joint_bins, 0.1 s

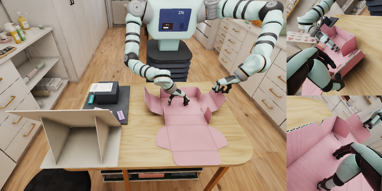R joints 44 13 -28 74 88 -93 -28, 489 -14 14, 1 1 -100, 0 100 1, 71, tips 14 -4 104, 18 79 105, 4 79 104. L joints 92 58 -112 83 -36 48 78, 502 184 91, 1 -3 -100, 1 100 -3, 9, tips 14 -21 91, 16 -47 89, 5 -38 54. Torso joints 279. Base. Camera 1079 -215 565, -77 2 -64, 3 100 0

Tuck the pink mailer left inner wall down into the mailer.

128 128 128 128 128 128 128 216 128 128 128 128 128 128 128 128 128 127 126 132 123 132 129 129 58 128 127 128 128 128 128 128 128 129 128 128 128 128
